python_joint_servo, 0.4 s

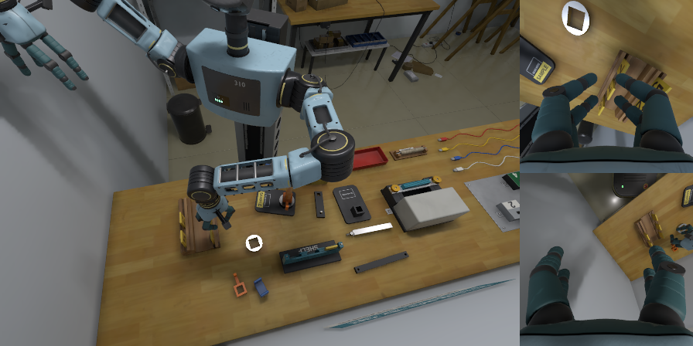R joints -15 143 45 74 139 -115 -65, 404 -292 523, 0 0 -100, 0 100 0, 112, tips 19 -66 131, 19 66 131, -19 66 131, -19 -66 131. L joints 104 30 -108 100 -79 79 35, 461 94 149, -1 2 -100, 85 -52 -2, 24, tips 19 20 131, 19 -20 131, -19 -20 131, -19 20 131. Torso joints 691. Base. Camera 679 316 860, -50 -19 -84, -37 93 1
right.servo_j([-0.267, 2.496, 0.783, 1.292, 2.418, -2.011, -1.143])
right.gripper.move(0.112)
right.move_thumb(0.019, -0.066, 0.131)
right.move_index(0.019, 0.066, 0.131)
right.move_middle(-0.019, 0.066, 0.131)
right.move_ring(-0.019, -0.066, 0.131)
left.servo_j([1.817, 0.532, -1.884, 1.739, -1.386, 1.374, 0.602])
left.gripper.move(0.024)
left.move_thumb(0.019, 0.020, 0.131)
left.move_index(0.019, -0.020, 0.131)
left.move_middle(-0.019, -0.020, 0.131)
left.move_ring(-0.019, 0.020, 0.131)
torso.move(0.691)
base.move(0.000, 0.000, 0.000)

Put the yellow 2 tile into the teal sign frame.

right.servo_j([-0.267, 2.495, 0.784, 1.292, 2.419, -2.011, -1.142])
left.servo_j([1.739, 0.149, -1.831, 1.379, -1.359, 1.375, 0.286])
